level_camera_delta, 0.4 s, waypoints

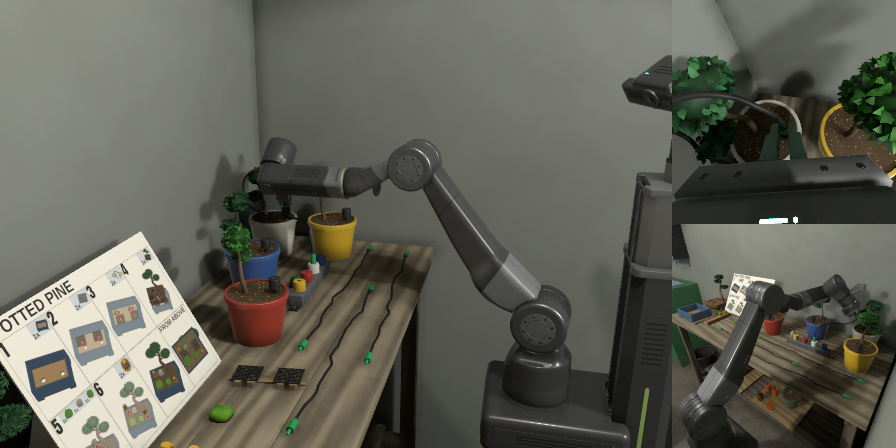R -145 535 1811, -1 72 70, 100 2 -1, 11. Base. Camera 692, 0 32 95, 100 1 0

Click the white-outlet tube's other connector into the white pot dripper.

R499505500499500498489 B500500500
